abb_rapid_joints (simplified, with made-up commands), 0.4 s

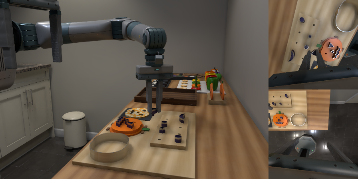R joints 123 33 -101 112 -62 88 -105, 507 -128 303, 0 0 -100, 0 -100 0, 128. L joints 97 38 -103 89 -85 82 -4, 672 252 90, 0 1 -100, -80 -60 -1, 23. Torso joints 696. Base. Camera 935 -532 352, -39 89 -22, 92 40 -1
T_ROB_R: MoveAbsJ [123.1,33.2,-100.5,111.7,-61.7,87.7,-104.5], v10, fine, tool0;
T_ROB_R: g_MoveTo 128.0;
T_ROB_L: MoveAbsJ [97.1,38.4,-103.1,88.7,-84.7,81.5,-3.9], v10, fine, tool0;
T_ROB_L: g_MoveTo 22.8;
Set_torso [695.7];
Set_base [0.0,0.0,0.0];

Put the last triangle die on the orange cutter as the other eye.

T_ROB_R: MoveAbsJ [123.0,33.2,-100.6,111.8,-61.8,87.6,-104.4], v10, fine, tool0;
T_ROB_L: MoveAbsJ [97.4,42.0,-102.7,99.7,-86.1,81.5,-43.7], v150, fine, tool0;
T_ROB_L: g_MoveTo 0.0;
Set_torso [697.1];
Set_base [-0.1,0.1,0.0];
